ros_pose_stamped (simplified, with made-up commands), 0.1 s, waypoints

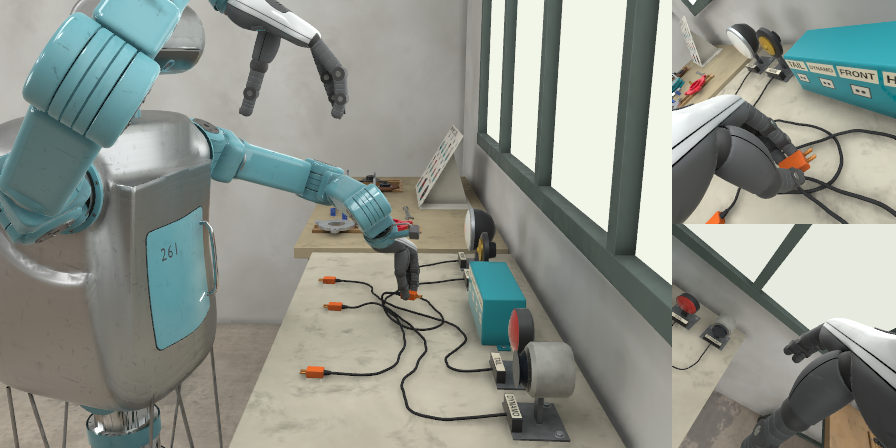R 378 -158 478, 0 0 -100, 100 0 0, 96, tips 15 -12 123, 21 106 124, 4 106 125. L 468 312 80, 15 -2 -99, -21 -98 -1, 14, tips 14 -32 125, 21 -61 126, 4 -61 125. Base. Camera 616 -950 533, -22 95 -24, 97 22 -2
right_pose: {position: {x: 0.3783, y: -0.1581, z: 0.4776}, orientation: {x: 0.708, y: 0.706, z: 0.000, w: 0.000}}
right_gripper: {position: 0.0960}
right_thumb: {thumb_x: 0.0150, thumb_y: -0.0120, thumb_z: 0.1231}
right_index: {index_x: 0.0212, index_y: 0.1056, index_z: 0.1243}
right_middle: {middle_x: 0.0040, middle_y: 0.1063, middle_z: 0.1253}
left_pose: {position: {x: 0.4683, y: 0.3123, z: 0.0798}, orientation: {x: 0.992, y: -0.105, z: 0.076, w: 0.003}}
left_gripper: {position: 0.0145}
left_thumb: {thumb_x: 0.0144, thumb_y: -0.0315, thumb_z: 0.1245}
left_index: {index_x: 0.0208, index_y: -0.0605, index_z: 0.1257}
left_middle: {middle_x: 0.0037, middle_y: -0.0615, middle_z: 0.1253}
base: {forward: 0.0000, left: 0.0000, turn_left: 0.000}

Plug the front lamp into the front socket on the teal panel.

right_pose: {position: {x: 0.3781, y: -0.1581, z: 0.4778}, orientation: {x: 0.707, y: 0.707, z: 0.000, w: 0.000}}
left_pose: {position: {x: 0.4854, y: 0.3207, z: 0.0709}, orientation: {x: 0.994, y: 0.076, z: 0.075, w: -0.010}}
left_gripper: {position: 0.0004}
left_thumb: {thumb_x: 0.0170, thumb_y: -0.0540, thumb_z: 0.1166}
left_index: {index_x: 0.0200, index_y: -0.0446, index_z: 0.1198}
left_middle: {middle_x: 0.0042, middle_y: -0.0546, middle_z: 0.1225}
base: {forward: -0.0001, left: 0.0000, turn_left: 0.000}
